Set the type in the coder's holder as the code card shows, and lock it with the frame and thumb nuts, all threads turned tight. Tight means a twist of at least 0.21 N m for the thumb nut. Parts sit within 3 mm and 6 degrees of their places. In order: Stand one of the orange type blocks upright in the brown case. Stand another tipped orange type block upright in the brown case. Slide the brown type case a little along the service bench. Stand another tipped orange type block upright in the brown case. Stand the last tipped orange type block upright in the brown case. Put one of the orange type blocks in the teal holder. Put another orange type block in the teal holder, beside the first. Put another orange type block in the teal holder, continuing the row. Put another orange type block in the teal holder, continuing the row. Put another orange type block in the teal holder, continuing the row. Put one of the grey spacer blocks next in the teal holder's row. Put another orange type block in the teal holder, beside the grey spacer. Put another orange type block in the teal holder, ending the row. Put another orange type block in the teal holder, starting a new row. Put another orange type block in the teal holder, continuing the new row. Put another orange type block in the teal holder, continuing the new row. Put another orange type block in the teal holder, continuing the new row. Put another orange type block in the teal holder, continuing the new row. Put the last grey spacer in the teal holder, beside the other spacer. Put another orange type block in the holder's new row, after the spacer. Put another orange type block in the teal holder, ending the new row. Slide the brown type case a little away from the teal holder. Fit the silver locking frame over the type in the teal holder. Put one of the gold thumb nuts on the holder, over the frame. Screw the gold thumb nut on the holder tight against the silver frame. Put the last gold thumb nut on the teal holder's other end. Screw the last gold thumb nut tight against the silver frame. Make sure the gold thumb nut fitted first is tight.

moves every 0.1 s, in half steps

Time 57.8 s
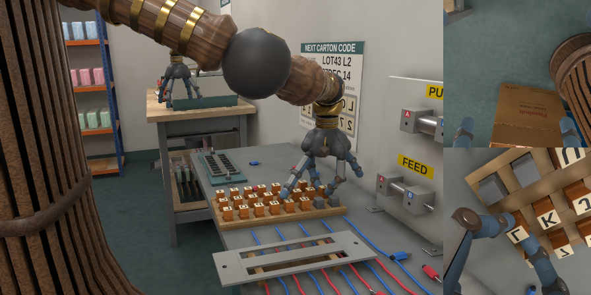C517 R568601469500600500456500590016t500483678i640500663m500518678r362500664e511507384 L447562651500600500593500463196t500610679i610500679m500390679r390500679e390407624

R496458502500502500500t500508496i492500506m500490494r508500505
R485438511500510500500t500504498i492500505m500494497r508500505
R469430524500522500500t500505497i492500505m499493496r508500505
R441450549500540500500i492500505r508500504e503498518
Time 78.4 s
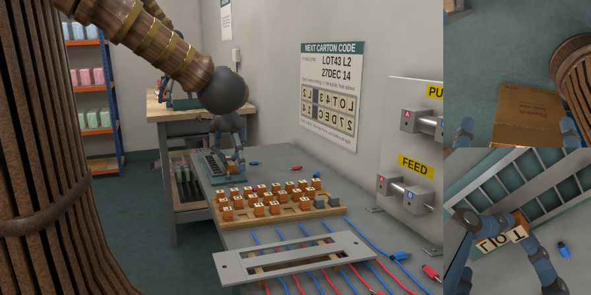C517 R501599539500600500592500539015t500483679i615500677m500518678r385500677e497524435 L447562651500600500593500463196t500610679i610500679m500390679r390500679e391406624

R498508498e502496506
R498510498m498484491
R498510498
R498510498
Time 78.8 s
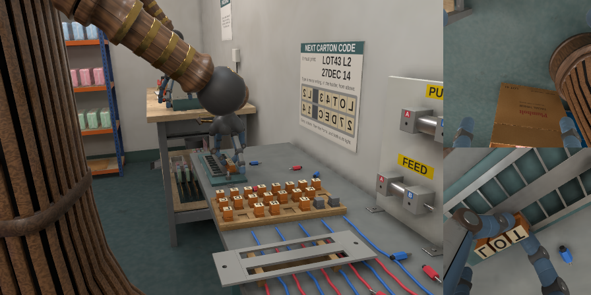C517 R501602539500600500592500539015t500483679i615500677m500518678r385500677e497524435 L447562651500600500593500463196t500610679i610500679m500390679r390500679e391407624

hold
hold
R498498498
hold
hold
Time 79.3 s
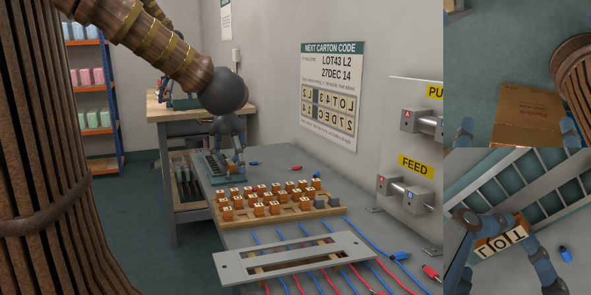C517 R501601539500600500592500539015t500483679i615500677m500518678r385500677e497524435 L447562651500600500593500463196t500610679i610500679m500390679r390500679e391407624

hold
Rt501510494m499487493
Rt500504498m499494498
Rt500499500m500501500
Rt500499500
Rt500498500m500502500
Rt500498500
Rt500497500m500503500
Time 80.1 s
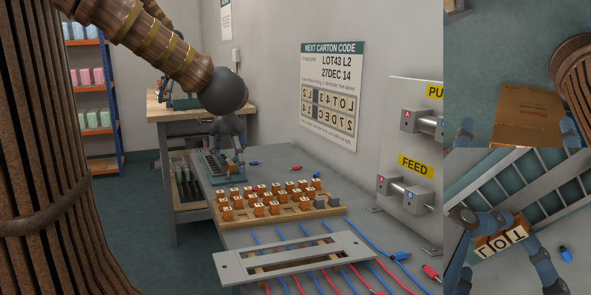C517 R501602539500600500592500539021t500479679i615500677m500520678r385500677e497524435 L447562651500600500593500463196t500610679i610500679m500390679r390500679e391407624

Rt500498500
Rt500498500i511500494m500501500r488500494
Ri517500491m500501500r483500491
Ri517500490r483500490
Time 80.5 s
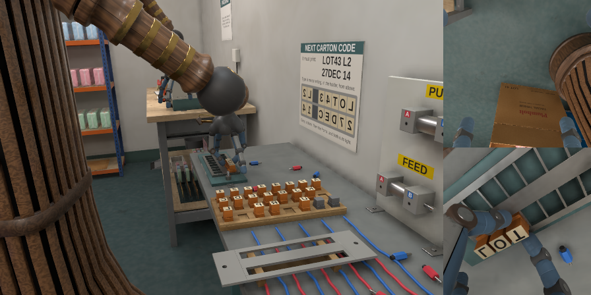C517 R501602539500600500592500539025t500477679i628500671m500522678r372500671e497524435 L447562651500600500593500463196t500610679i610500679m500390679r390500679e391407624

R498484498i516500489r484500489
R498466496i514500489m500501501r486500490
R505442486500492500500i511500492r489500492
R513422473500480500500i507500495r494500495e531468482
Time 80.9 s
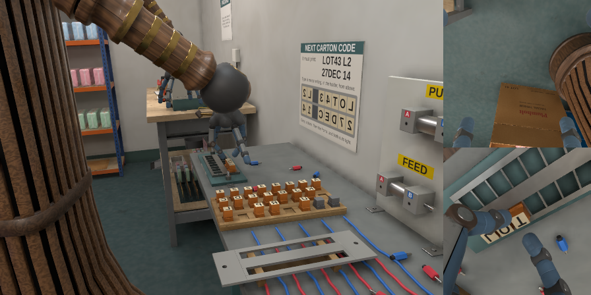C517 R502592538500600500590500543027t500477679i645500659m500523679r355500659e499523434 L447562651500600500593500463196t500610679i610500679m500390679r390500679e391407624

R531436441500458500500e540466452
R547470408498434500500e540470422
R558492391498420502500r497500497e537472406
R560496387498416502500i501500499e533468402
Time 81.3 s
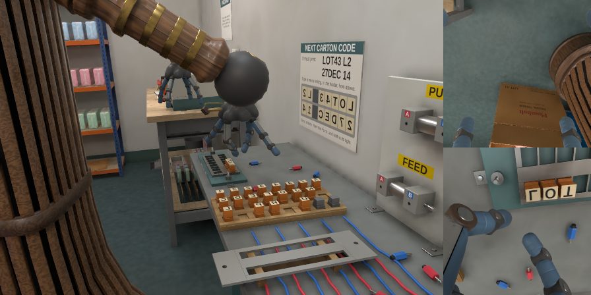C517 R513586518500600500558499582027t500477679i645500659m500523679r357500660e507517416 L447562651500600500593500463196t500610679i610500679m500390679r390500679e391406624

R558498387498416502500e529462401
R558498389498418500500e525458403
R556498391498420500500i502500498e521456407
R555500393498422502500e514454413
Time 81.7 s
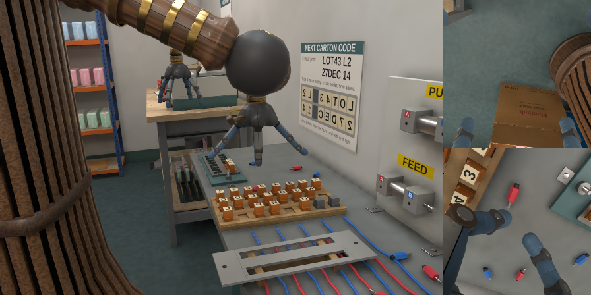C517 R525586494501600500498500600027t500477679i644500659m500523679r357500660e512508393 L446562651500600500593500463196t500610679i610500679m500390679r390500679e390407624

R553508399498426502500e508458420
R547518408498432500500e501466432
R531528435500452500500e498482458
R516532469500478500500
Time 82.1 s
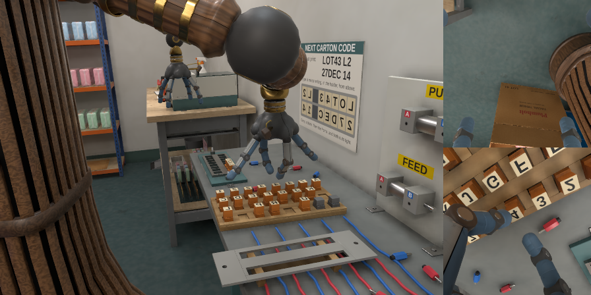C517 R534591477500600501456500590027t500477679i644500660m500523679r357500660e513501377 L447562651500600500593500463196t500610679i610500679m500390679r390500679e390407624

R503526488498494500500
hold
R498500500
hold
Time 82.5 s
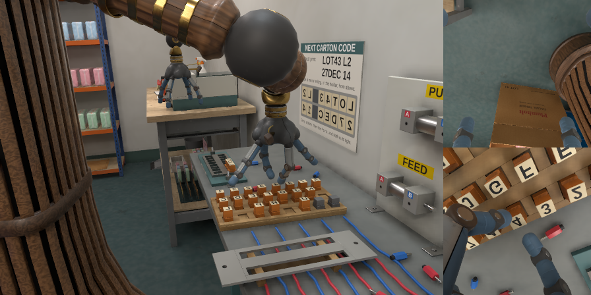C517 R534594477500600500455500589027t500477679i644500660m500523679r357500660e512502377 L447562651500600500593500463196t500610679i610500679m500390679r390500679e390407625

hold
R498510498
R498524498
R498530500
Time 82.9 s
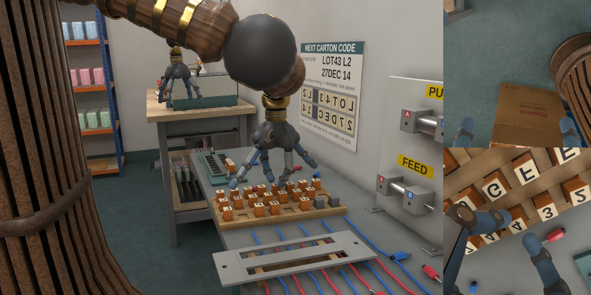C517 R535597477500600500455500590027t500477679i644500660m500523679r357500660e512503378 L447562651500600500593500463196t500610679i610500679m500390679r390500679e391407624

R500530500t500502500m500498500r498500498
R498520498t500505500m500494500
R498508498t500505500
Rt500506500m500494500r497500497
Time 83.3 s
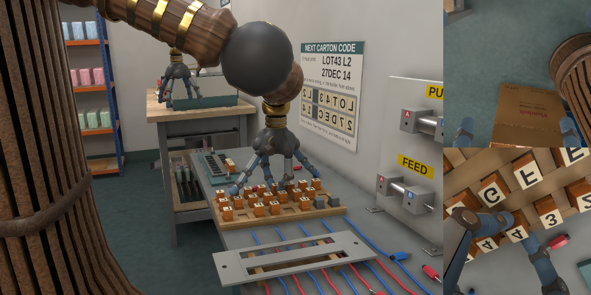C517 R535601477500600500455500590019t500481680i644500660m500519680r358500661e511506379 L447562651500600500593500463196t500610679i610500679m500390679r390500679e390407624

R498498498t500502499m500497499
Rt500506496i500500499m500491494r498500498
Rt500510493i496500503m500484490r502500501
Rt500513493i493500506m500482489r506500505
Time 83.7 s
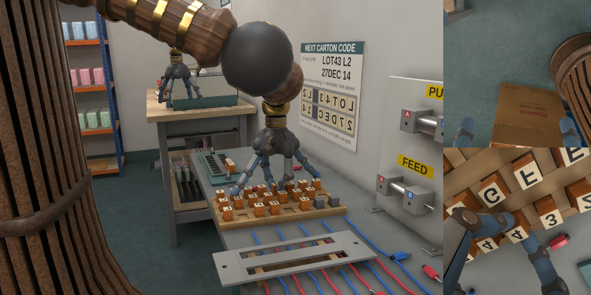C517 R535601477500600500456500590016t500482678i639501664m501518678r362500664e511506379 L447562651500600500593500463196t500610679i610500679m500390679r390500679e390407624

Ri493500505r507500505
R498484498t500511494i494499504m499483491r505500504
R498464500i495499503r504500503
R494444510502508500500i492500505r506500504
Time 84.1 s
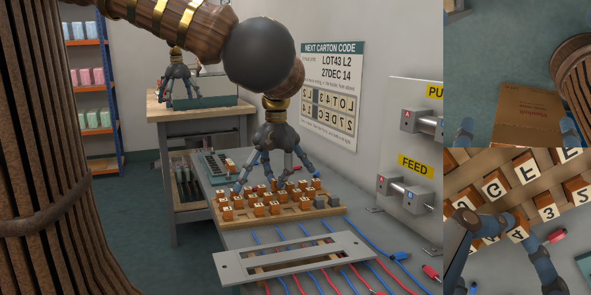C517 R535596478500600500456500590015t500483678i631500669m501517679r368500669e511504378 L447562651500600500593500463196t500610679i610500679m500390679r390500679e390407624

R483430525502518500500i492500505m498483490r503500502e515478515
R469442555500538500500i492500504
R454470586498558500500i495500503r502500501
R443490605500570500500i496500502
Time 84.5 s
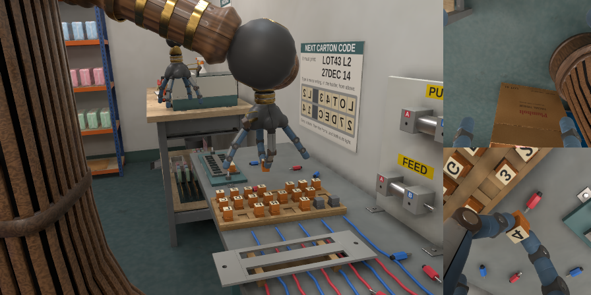C517 R527586492500600500490500599015t500483678i622500674m501517678r372500672e513504387 L446562651500600500593500463196t500610679i610500679m500390679r390500679e390407624

R441496607500574500500i496500502e493538604
R443498605500574500500i497500501r503500501e489532606
R441496605500574498500e481532607
R441496605502574498500i497500501m497483491r504500502e474530609
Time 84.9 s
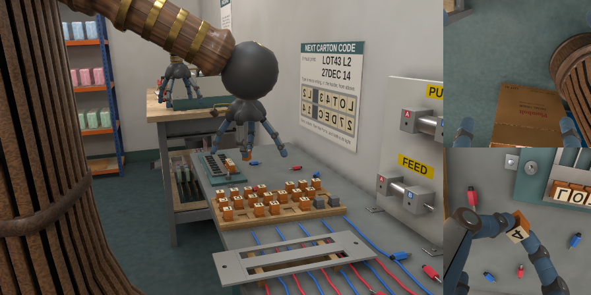C517 R514585517500600499546501589015t500483678i618500676m501517678r376500673e511512410 L447562651500600500593500463196t500610679i610500679m500390679r390500679e391407624

R441498607502574498500i497500501r506500503e470524609
R443498605502574498500e466520610
R443498605502572498500e463514608
R452516586502560498500r503500501e462514588
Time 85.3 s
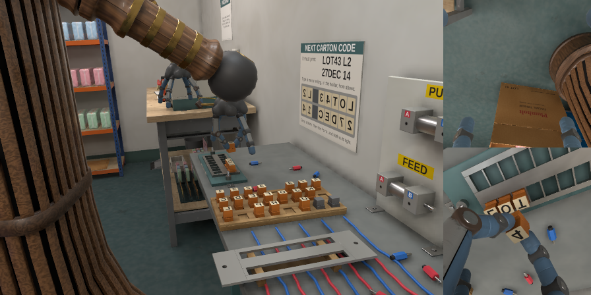C517 R502586540500600498586501551015t500483678i616500677m501517679r381500676e503517434 L447562651500600500593500463196t500610679i610500679m500390679r390500679e391407624

R467540558502540498500e465518560
R483550529504522498500e474518533
R496544508
R500528496
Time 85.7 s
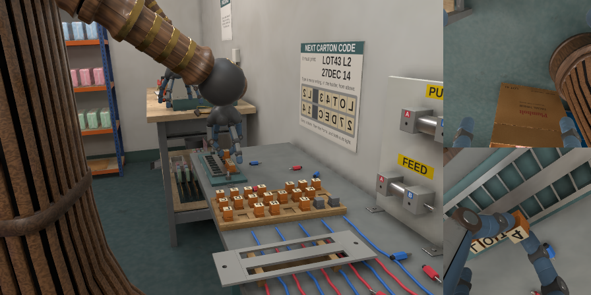C517 R499596546500600499592500538015t500483678i616500677m501517679r384500677e497520442 L447562651500600500593500463196t500610679i610500679m500390679r390500679e391406624

R500512496
hold
hold
R498498498500500500500
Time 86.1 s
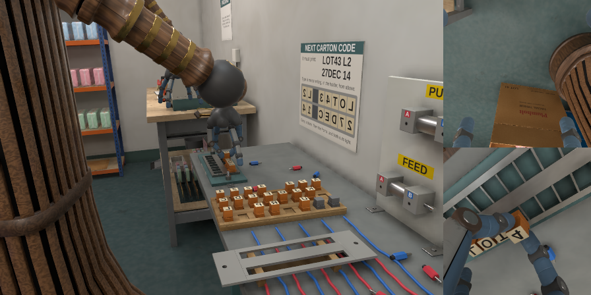C517 R499597546500600500592500538015t500483678i616500677m501517679r384500677e497521442 L447562651500600500593500463196t500610679i610500679m500390679r390500679e391406624

hold
hold
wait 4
R498498496
R498502496
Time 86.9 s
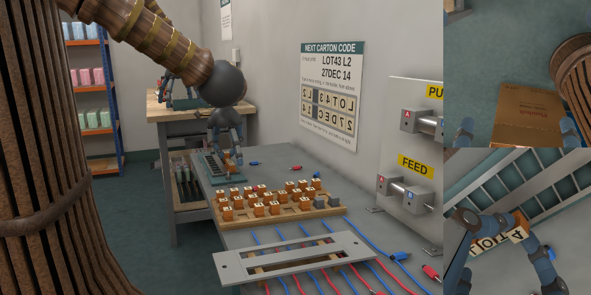C517 R499597546500600500592500538015t500483678i616500677m501517679r384500677e497521442 L447562651500600500593500463196t500610679i610500679m500390679r390500679e391406624

R498508496500502500500
R498510496
R498510496t501511494m497483490r501500500
R498510496
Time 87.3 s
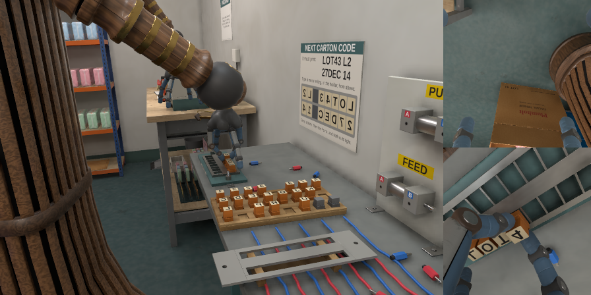C517 R499599545500600499593500538015t500483678i616500677m500517679r384500677e496522441 L447562651500600500593500463196t500610679i610500679m500390679r390500679e391406624

R498508498
R498508498
R498512498
R498510498
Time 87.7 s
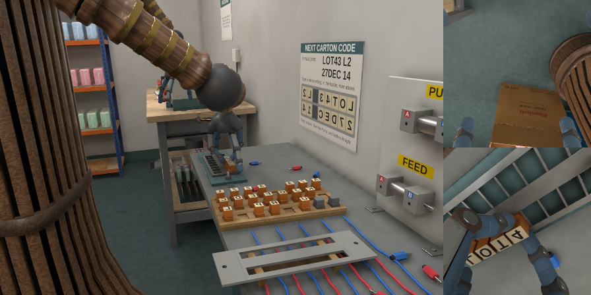C517 R499602546500600500593500538015t500483678i616500677m501517679r385500677e496523441 L447562651500600500593500463196t500610679i610500679m500390679r390500679e391406624

hold
hold
R498498498
hold
hold
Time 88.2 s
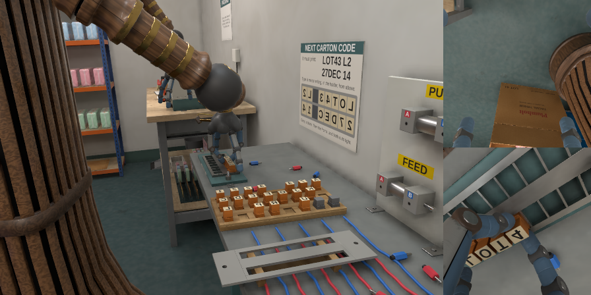C517 R499602546500600500593500538015t500483678i616500677m501517679r385500677e495523442 L447562651500600500593500463196t500610679i610500679m500390679r390500679e391406624

hold
Rt501507496m498489494
Rt500502499m499497499
Rt500499500m500501500
Rt500499500m500501500
Rt500498500m500502500
Rt500498500m500502500
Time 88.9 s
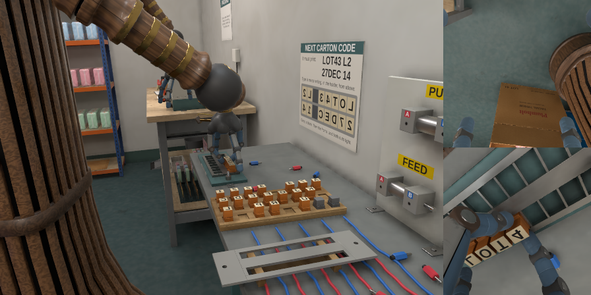C517 R499602546500600500593500538020t500480679i616500677m501520679r385500677e495523442 L447562651500600500593500463196t500610679i610500679m500390679r390500679e391406624

Rt500497500i502500499m500504500r498500499
Ri509500496r491500496
Ri517500491r484500491
Rt500499500i517500490m499501500r483500490
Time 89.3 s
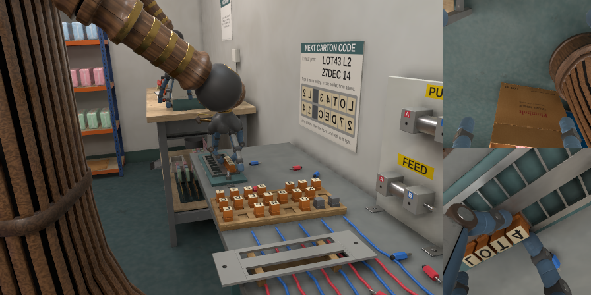C517 R499602546500600500593500538026t500477679i628500671m501523679r373500671e495523442 L447562651500600500593500463196t500610679i610500679m500390679r390500679e391406624

R498492498i516500489r484500490
R498474498i514500490r489500492
R500452492500498500500i510500492r490500493
R505428476500492500500i506500495r492500494
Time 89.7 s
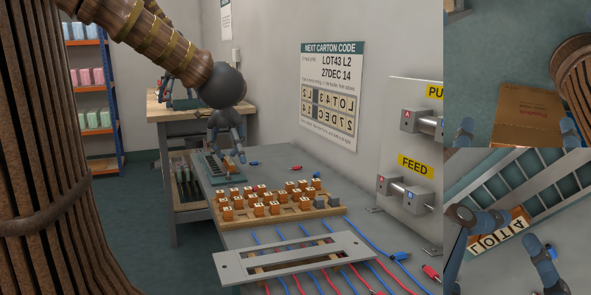C517 R500594545500600500592500539027t500477679i643500660m500523679r357500660e497522441 L447562651500600500593500463196t500610679i610500679m500390679r390500679e391406624

R514424453500482500500e534476462
R528452417500464500500e538482428
R538482388498452502500i501500499e533492402
R540496376498448502500e528494389
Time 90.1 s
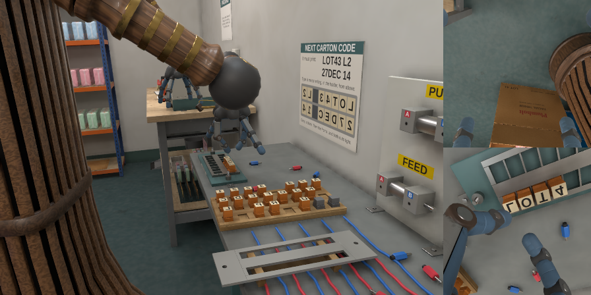C517 R506586525501600501577499564027t500477679i646500658m500523679r354500658e504519424 L447562651500600500593500463196t500610679i610500679m500390679r390500679e391406624

R542498374498446502500e522490387
R542500374498446502500e518482389
R542500376498448500500e514476389
R542500376498448500500e510470390
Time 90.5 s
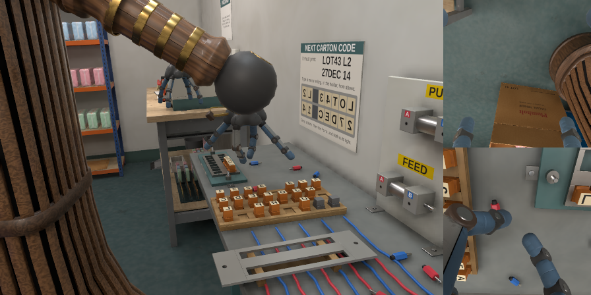C517 R516585499501600501545498589027t500477679i646500657m500523679r354500658e508516397 L447562651500600500593500463196t500610679i610500679m500390679r390500679e390407624

R540504376496448502500e505466394
R538512384496452502500e499470404
R531522403498460502500e492478423
R517534443498476500500e492492460
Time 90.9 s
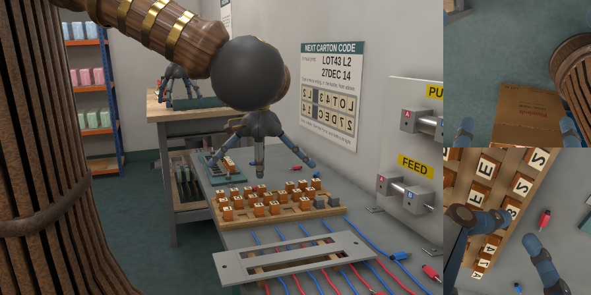C517 R524589476500600501513499599027t500477679i646500657m500523679r354500658e507510374 L447561651500600500593500463196t500610679i610500679m500390679r390500679e390407624

R507536476498490500500
R500522494
hold
hold
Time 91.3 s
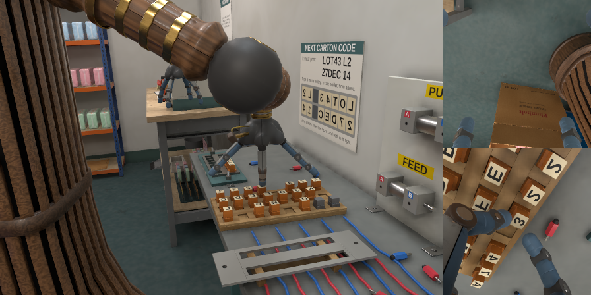C517 R524593475500600500511500599027t500477679i646500657m500523679r354500658e506511373 L447562652500600500593500463196t500610679i610500679m500390679r390500679e390407625

hold
R496512498
R496528500
R496532502
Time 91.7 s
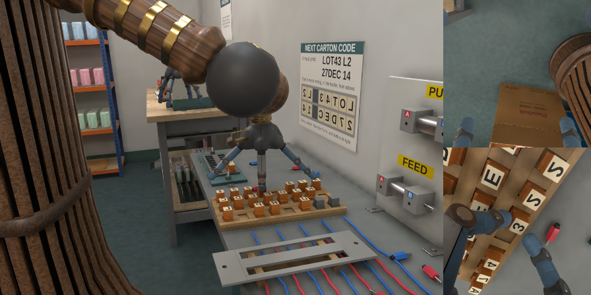C517 R524597475500600500511500599027t500477679i646500657m500523679r354500658e505513373 L447562651500600500593500463196t500610679i610500679m500390679r390500679e391407624

R498528500t500503500m500497500
R496516500t500505500m500495500
Rt500505500m500495500
Rt500505500m500494500
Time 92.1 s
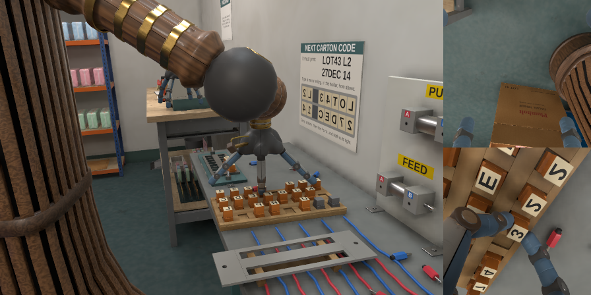C517 R524600475500600500511500599019t500481679i646500657m500520680r354500658e504514374 L447562651500600500593500463196t500610679i610500679m500390679r390500679e390407624

Rt500502499m500496498
Rt500506496i496500504m500490494r502500502
Rt500510493i493500506m500484490r507500506
R498500498t500512493i492500506m501483490r510500508
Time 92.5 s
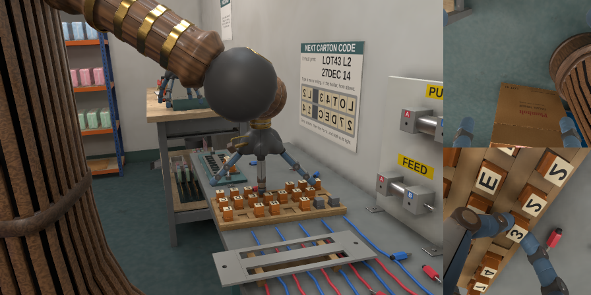C517 R524600475500600500511500599016t500482678i641500662m499517678r358500661e504514374 L447562651500600500593500463196t500610679i610500679m500390679r390500679e391407624

R498496498i492500506r509500507
R498478498i492500506r508500506
R498456502500502500500i492500505r508500506
R491436518500512500500i492500505r508500505e517480515
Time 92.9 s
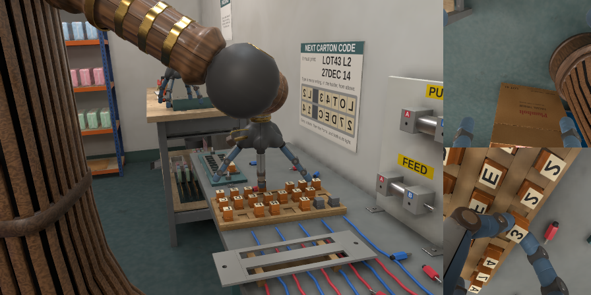C517 R523594476500600500513500599015t500482678i631500669m499517678r369500669e505513373 L447562651500600500593500463196t500610679i610500679m500390679r390500679e390407624

R484430541500524500500i492500505r506500504e520486537
R472450577500540500500i492500505m502484491r504500502e514510573
R463478604500556500500i491500505r505500503e507530604
R458494618500562500500e498536620
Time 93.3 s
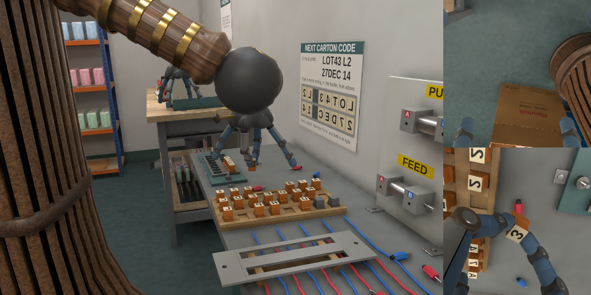C517 R517585495500600500546500589015t500483678i621500675m499517678r375500673e508514388 L447562651500600500593500463196t500610679i610500679m500390679r390500679e390407624

R458498620500564500500i495500502r504500502e492532624
R456498620500564498500i496500502e486526623
R456498618502564498500e480520621
R456496618502564498500i498500501r503500501e476512621
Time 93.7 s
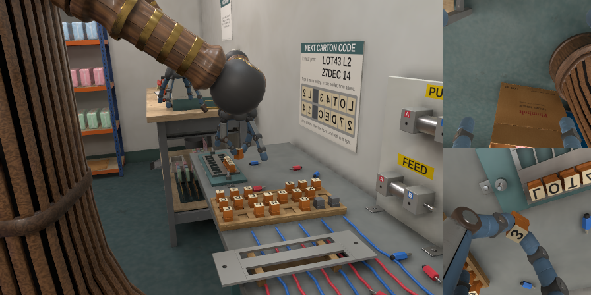C517 R508585521499600499583501556015t500483678i617500677m499517678r379500675e505520415 L447562651500600500593500463196t500610679i610500679m500390679r390500679e391407624

R456498618502562498500e472506621
R458498620502562498500e468500621
R460502614502560496500r503500501e464494614
R468524586504546496500e464500586
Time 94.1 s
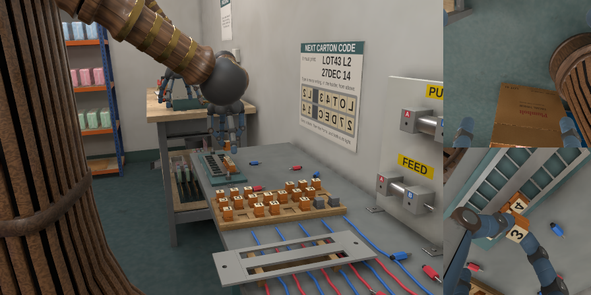C517 R499586547499600498599501513015t500483678i616500677m499517678r383500676e498520441 L447562651500600500593500463196t500610679i610500679m500390679r390500679e391407624

R479546555504530498500e467508554
R491552524504516498500e477512527
R498544504
R500526496
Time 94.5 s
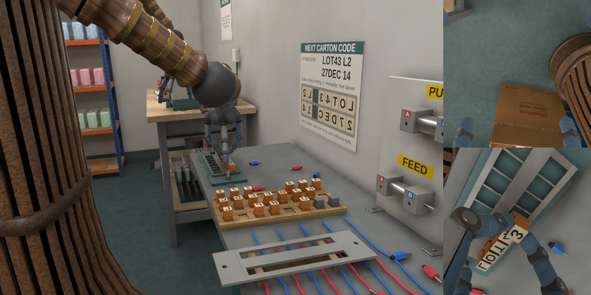C517 R498596552500600499600500502015t500483678i616500677m499517678r384500677e493522449 L447562651500600500593500463196t500610679i610500679m500390679r390500679e391406624

R500508498
hold
hold
hold
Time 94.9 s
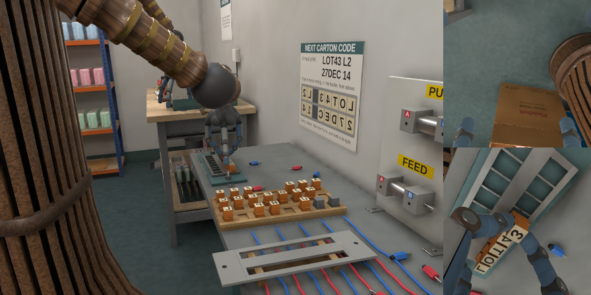C517 R498597553500600500600500503015t500483678i616500677m499517678r384500677e492523448 L446562651500600500593500463196t500610679i610500679m500390679r390500679e391406624

hold
R498500496
R498504498
R500508498m503484491r501500500
R500508498
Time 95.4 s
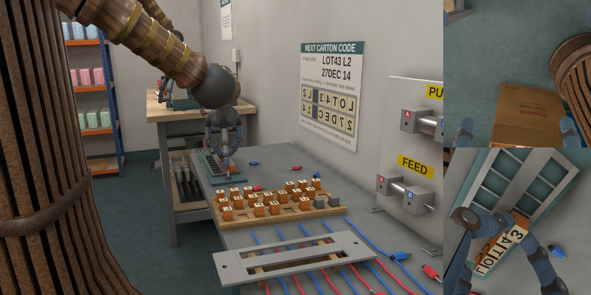C517 R498598552500600500600500503015t500483678i616500677m499517678r384500677e492523448 L447562651500600500593500463196t500610679i610500679m500390679r390500679e391406624

R500508498
R498510498
R498510498
R498510498
